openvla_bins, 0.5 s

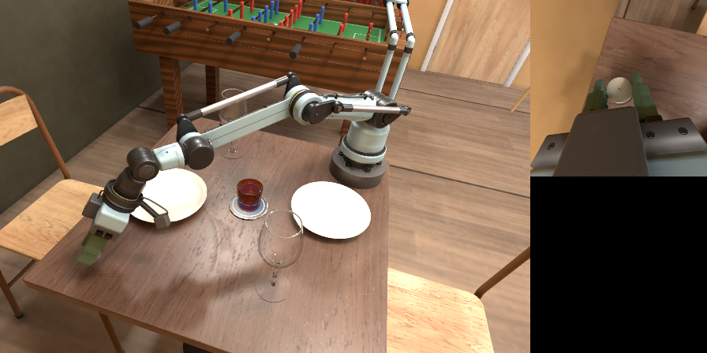R -344 143 660, -58 77 25, -25 -46 85, 36. Camera 614, 8 -76 -64

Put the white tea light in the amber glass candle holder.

159 122 139 112 197 109 88
